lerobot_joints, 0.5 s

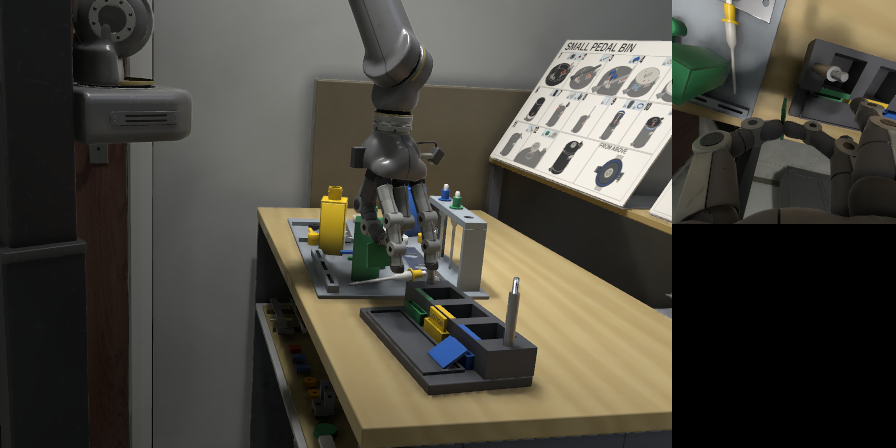R joints 28 39 -30 119 26 37 10, 334 -371 937, -1 0 -100, -22 -98 0, 0, tips 0 -13 158, 30 95 176, 0 8 160, -30 95 176. Torso joints 866. Base. Camera -450 -1146 1234, 64 73 -24, 76 -65 6
{"j1.pos": 27.9, "j2.pos": 38.7, "j3.pos": -29.6, "j4.pos": 118.9, "j5.pos": 25.9, "j6.pos": 36.7, "j7.pos": 10.4, "grip.pos": 0, "thumb_x.pos": 0.0, "thumb_y.pos": -13.0, "thumb_z.pos": 157.9, "index_x.pos": 30.3, "index_y.pos": 94.9, "index_z.pos": 176.0, "middle_x.pos": 0.0, "middle_y.pos": 8.1, "middle_z.pos": 160.2, "ring_x.pos": -30.3, "ring_y.pos": 94.7, "ring_z.pos": 176.1, "t1.pos": 866.5, "forward.pos": 0.0, "left.pos": 0.0, "turn_left.pos": 0.0}

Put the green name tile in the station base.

{"j1.pos": 42.6, "j2.pos": 41.1, "j3.pos": -17.2, "j4.pos": 109.0, "j5.pos": 7.9, "j6.pos": 39.7, "j7.pos": -30.0, "grip.pos": 0, "thumb_x.pos": 0.0, "thumb_y.pos": -7.8, "thumb_z.pos": 154.9, "index_x.pos": 30.3, "index_y.pos": 94.8, "index_z.pos": 176.0, "middle_x.pos": 0.0, "middle_y.pos": -0.5, "middle_z.pos": 155.4, "ring_x.pos": -30.3, "ring_y.pos": 94.6, "ring_z.pos": 176.1, "t1.pos": 866.5, "forward.pos": 0.0, "left.pos": 0.0, "turn_left.pos": 0.0}
